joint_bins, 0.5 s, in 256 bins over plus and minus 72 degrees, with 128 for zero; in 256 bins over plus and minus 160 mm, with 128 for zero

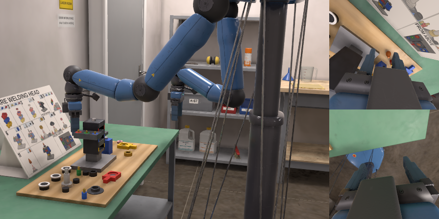R joints 27 -17 129 0 -112 -27, 292 -325 970, 0 0 -100, 0 -100 0, 94. L joints -11 32 69 0 -101 43, 612 112 978, -1 0 -100, 52 -85 0, 45. Torso joints 801. Base. Camera -88 1485 1395, 23 -95 -21, -97 -24 3

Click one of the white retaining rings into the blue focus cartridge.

128 128 128 128 128 128 255 149 127 129 128 128 169 121 128 128 128 128
